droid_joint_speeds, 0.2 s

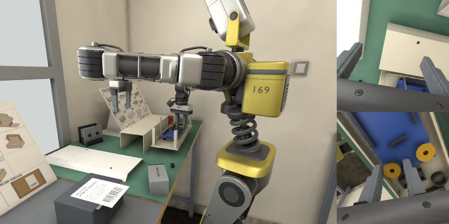R joints 77 34 -94 122 -105 86 -3, 324 -85 77, 0 0 -100, 100 4 0, 32. L joints 94 41 -87 95 -87 95 74, 469 180 203, 0 0 -100, 34 -94 0, 92. Torso joints 464. Base. Camera -167 676 368, 59 -78 -23, -79 -61 2

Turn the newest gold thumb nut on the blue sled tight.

[0.24, -0.01, -0.21, 0.01, 0.13, -0.17, -2.18, 0.71, 0.02, 0.00, 0.01, -0.01, 0.01, 0.02, 0.00, 0.16, -0.010, 0.000, 0.000, 0.00]
